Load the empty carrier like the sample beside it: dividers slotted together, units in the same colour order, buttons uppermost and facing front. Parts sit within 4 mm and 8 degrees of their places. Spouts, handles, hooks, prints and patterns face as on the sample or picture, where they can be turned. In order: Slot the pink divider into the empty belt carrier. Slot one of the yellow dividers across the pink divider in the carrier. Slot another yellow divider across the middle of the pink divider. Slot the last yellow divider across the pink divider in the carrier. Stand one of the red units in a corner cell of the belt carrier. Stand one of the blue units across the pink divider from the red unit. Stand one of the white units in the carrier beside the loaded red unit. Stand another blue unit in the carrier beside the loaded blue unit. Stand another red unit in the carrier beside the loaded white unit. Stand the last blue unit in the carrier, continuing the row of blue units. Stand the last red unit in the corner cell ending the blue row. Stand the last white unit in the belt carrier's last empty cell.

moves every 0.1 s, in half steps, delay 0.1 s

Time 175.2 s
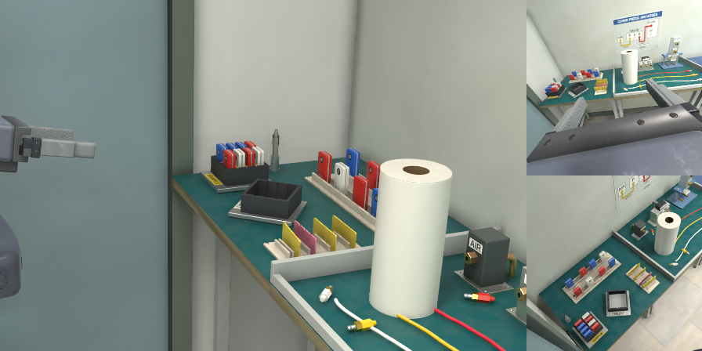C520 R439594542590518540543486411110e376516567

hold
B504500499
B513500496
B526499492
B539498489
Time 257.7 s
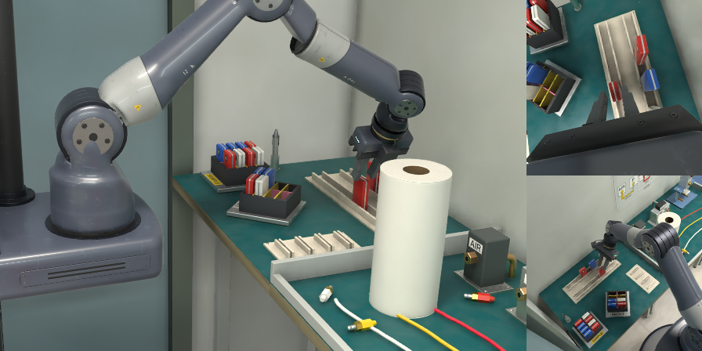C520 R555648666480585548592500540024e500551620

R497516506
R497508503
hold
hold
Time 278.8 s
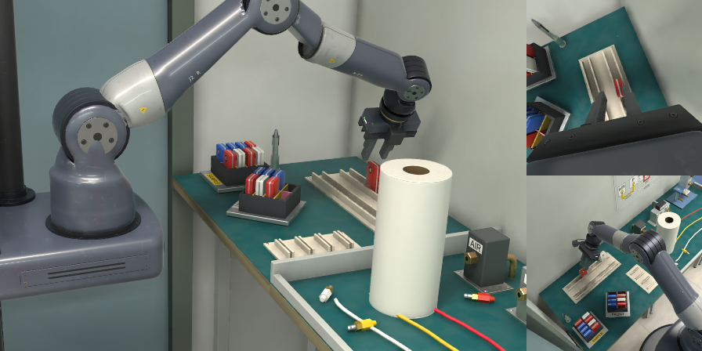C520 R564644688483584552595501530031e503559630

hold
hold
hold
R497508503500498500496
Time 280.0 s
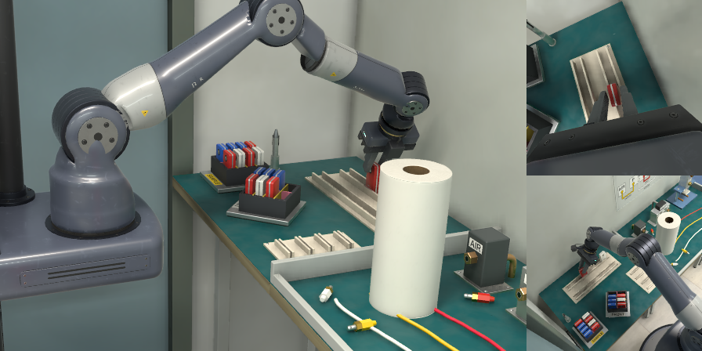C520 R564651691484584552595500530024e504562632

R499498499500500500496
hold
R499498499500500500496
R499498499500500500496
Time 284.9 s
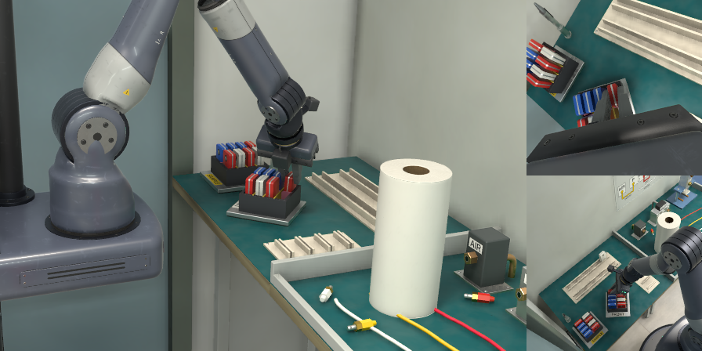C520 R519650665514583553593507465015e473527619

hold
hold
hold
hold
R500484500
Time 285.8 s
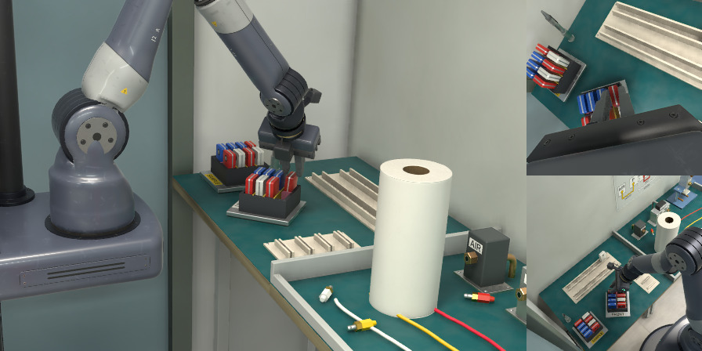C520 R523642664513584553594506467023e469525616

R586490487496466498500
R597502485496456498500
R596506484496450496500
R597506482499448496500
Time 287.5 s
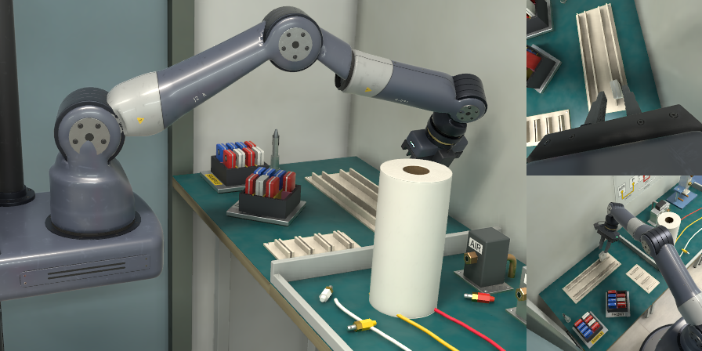C520 R578644655476584549590500544031e512569615

R498518507
R495524510500502500496
R495524510
R494520508
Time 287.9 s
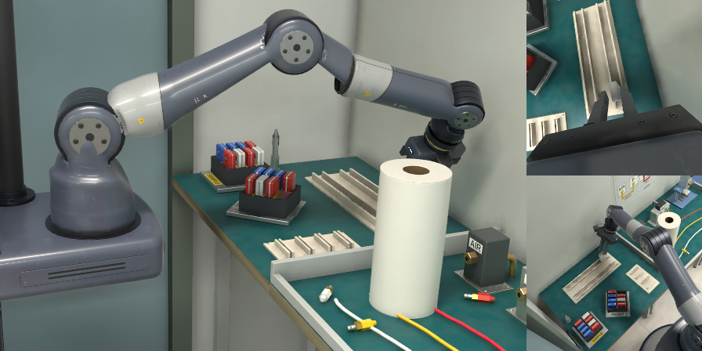C520 R578649657476584549590500543024e513571616

R495516507
hold
hold
R499498499500500500496
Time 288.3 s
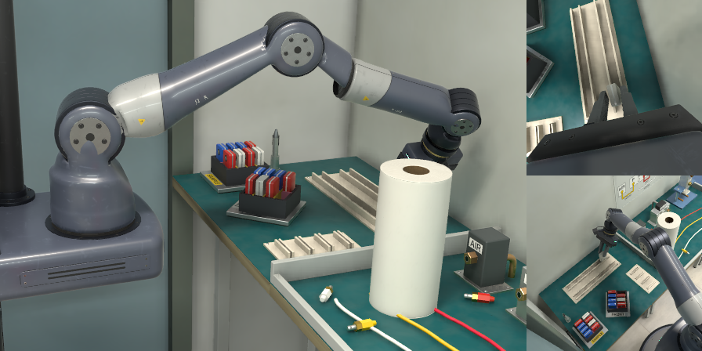C520 R577651658476584549590500543024e513571616

hold
R499498499500500500496
hold
R499498499500500500496
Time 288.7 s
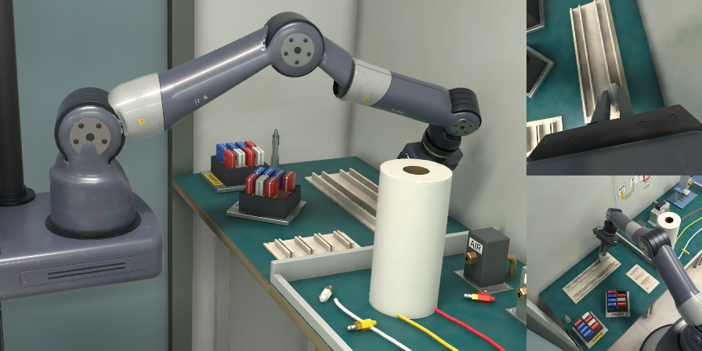C520 R577651658476584549590500543015e513572616

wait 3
R499484499500500500496
R499468499
R493452498
R479444498500504500500
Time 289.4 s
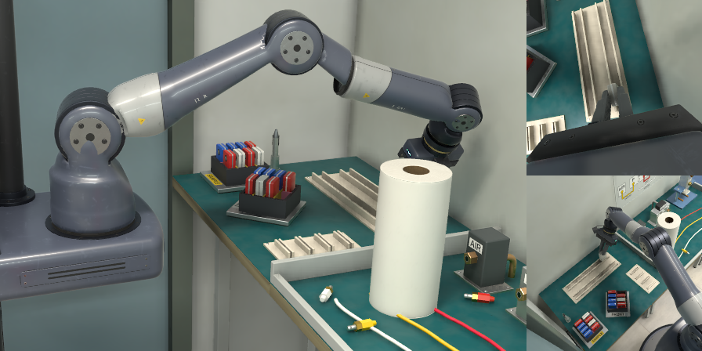C520 R577647658476584549590500543015e512568616

R452444495498514504500
R424452490498522507500
R407464490497532508500
R403474488497540511500
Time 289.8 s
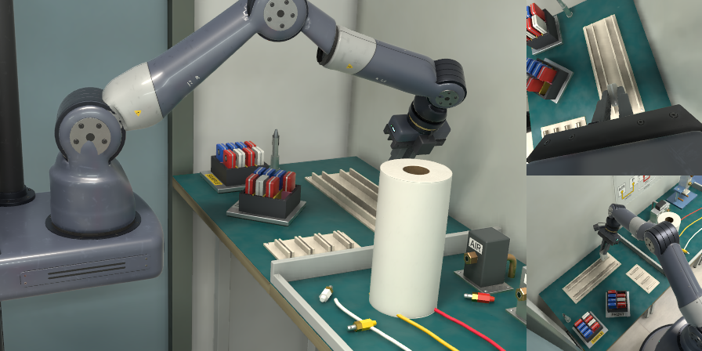C520 R565636657480584551595504531015e499548614

R400478488496544514500
R399480486498546515500
R397480488501544516500
R397480488501544516500
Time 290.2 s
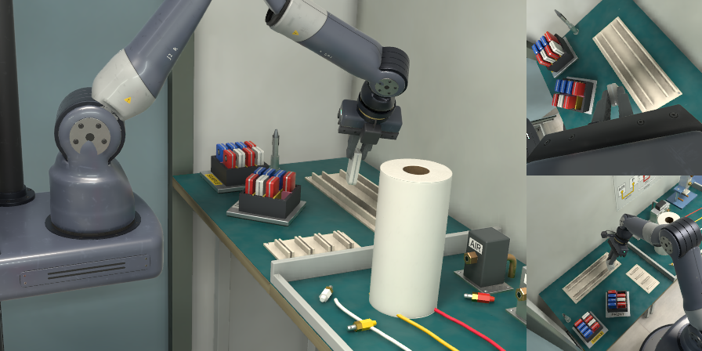C520 R544631654490583555599514498015e481531610

R397486488501542516500
R401494489502536514500
R424516496502524509500
R449538500503514506500
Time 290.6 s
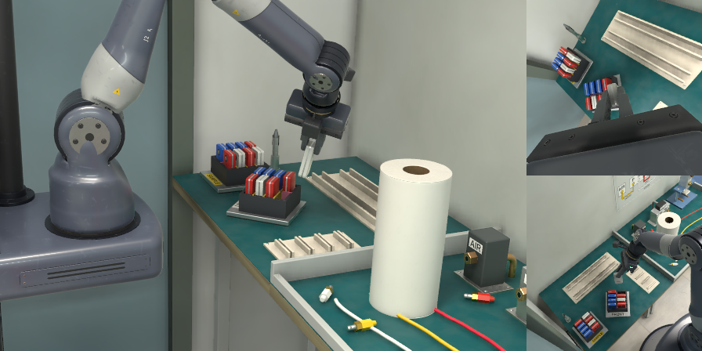C520 R521631653499581558592524468015e465522608

R476542503
R494532503
R501516501
R500504500
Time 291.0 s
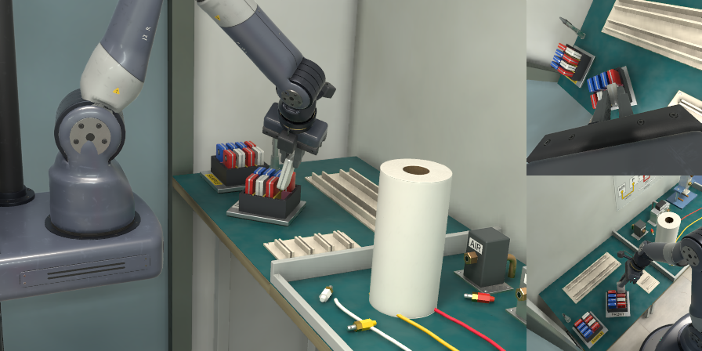C520 R518638653499581559591526466015e468524609

hold
hold
R500508500
R499516501500502500500
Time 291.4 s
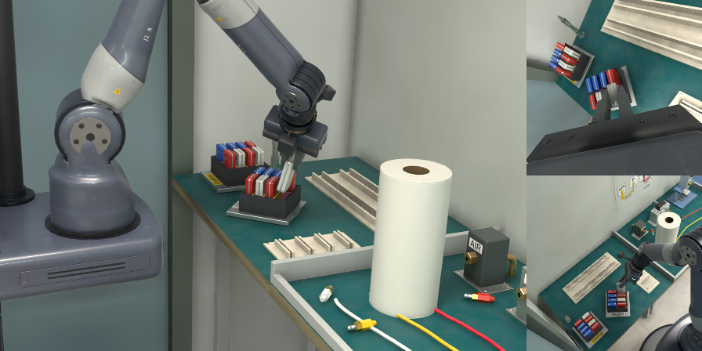C520 R518638653499581559591526466015e469524609

R497514500
R499508499
R501502499
R504500499499500499500
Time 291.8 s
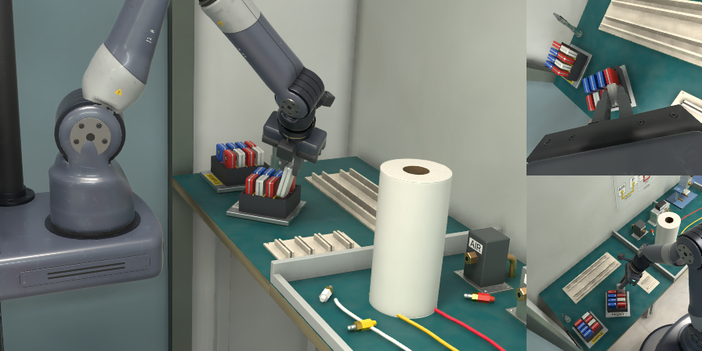C520 R518641654499581559590526465015e470525610

R499500499496500493500
R493500501495500486500
R490508501495500486500
R489520502495500488500
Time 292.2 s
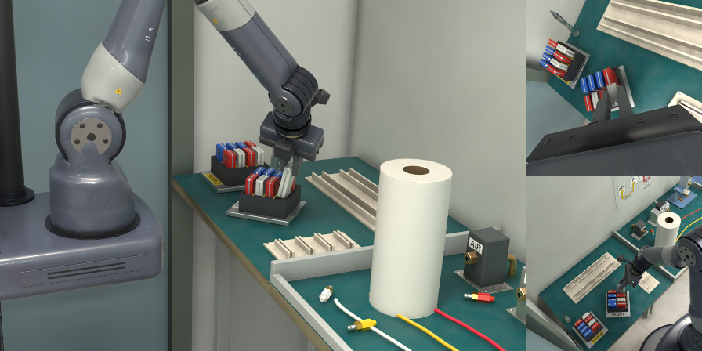C520 R517642654506583556592517465015e467524610

R491526502496500490500
R493526504496500490500
R494522503498500491500
R494518500499500493500
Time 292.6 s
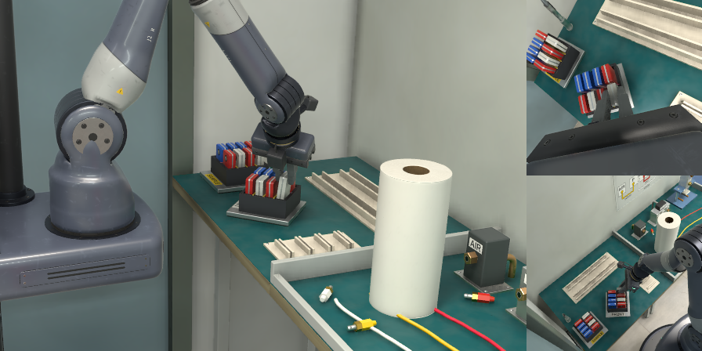C520 R516647655512584554593510464015e469525612

R497514500499500496500
R499510499
R499504499
hold
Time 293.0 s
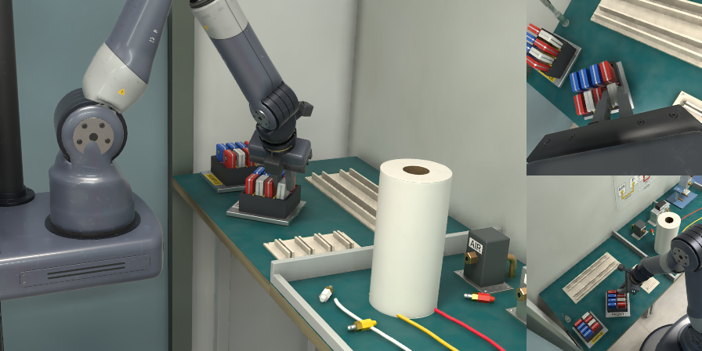C520 R516650655514584553593508464015e471525613

hold
R500500500499500499510
R500498500500500500503
hold
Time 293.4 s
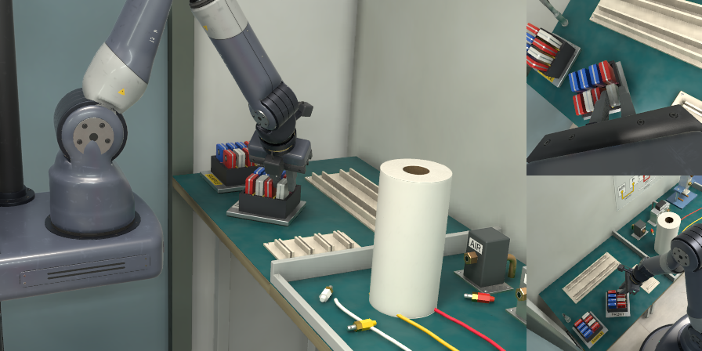C520 R516649655514584553593507464018e471525613

R499500499500500500500
hold
hold
R501498499
hold
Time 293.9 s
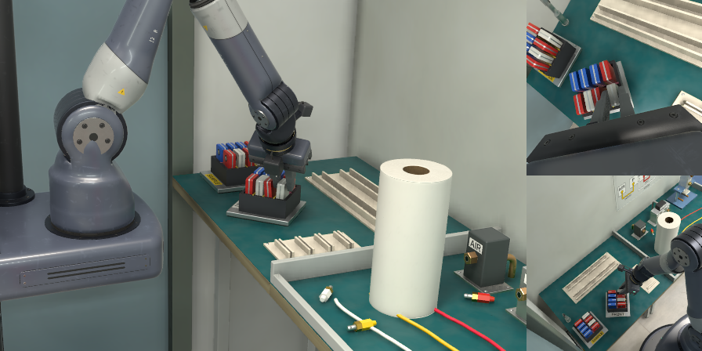C520 R516650655514584553593507464018e471525613

hold
R499486499
R499472499500500500540
R499460499500500500540
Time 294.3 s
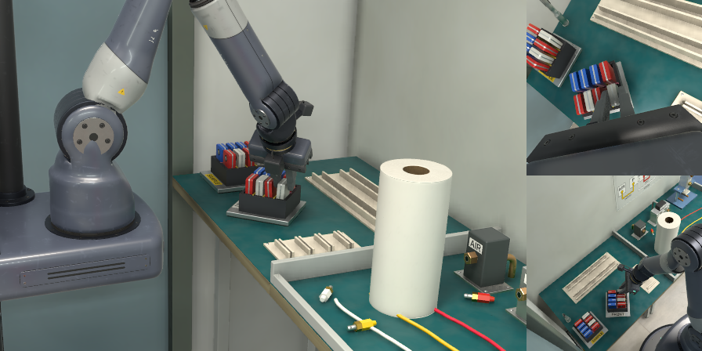C520 R516647654514584553593507464018e468524612

R496448496500500500540
R487436485500500500540
R474430475500500500540
R469440469500500500540
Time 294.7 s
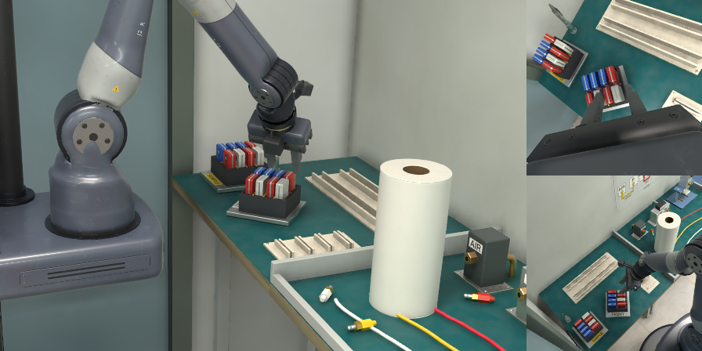C520 R514635652514584553593507464050e454518608

R468452467500500500540
R474468475500500500540
R484482482500500500537
R492492491
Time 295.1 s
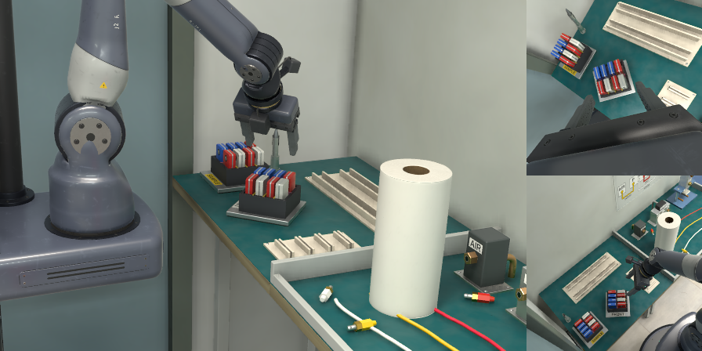C520 R507626646515584553593507464091e442516604

hold
hold
hold
hold
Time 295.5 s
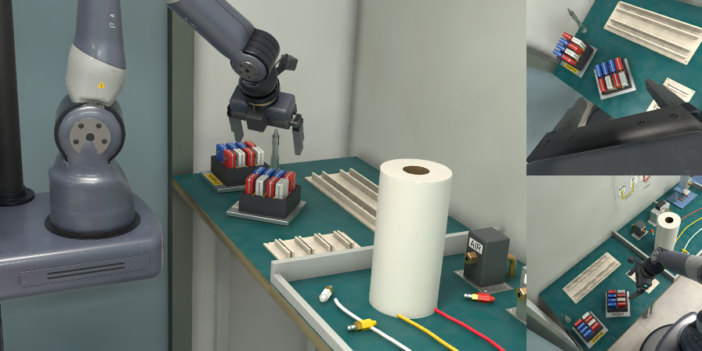C520 R507626646514584553593507464110e441516604

hold
hold
hold
hold
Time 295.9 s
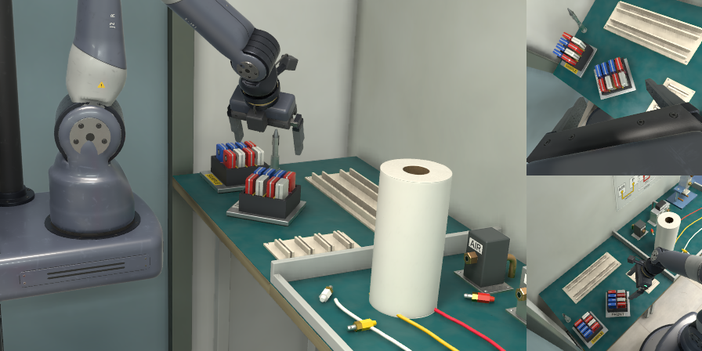C520 R507626646514584553593507464110e441516604

hold
hold
hold
hold
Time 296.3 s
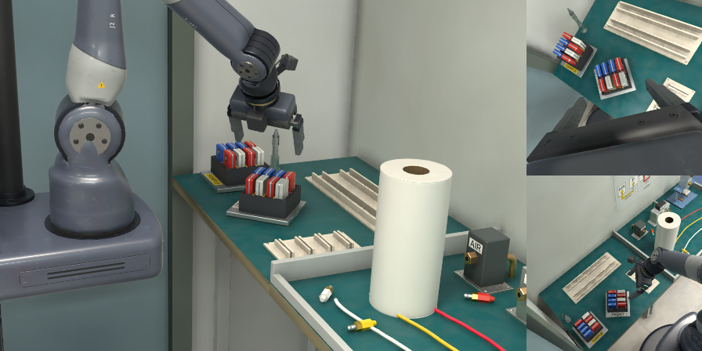C520 R507626646514584553593507464110e441516604

done
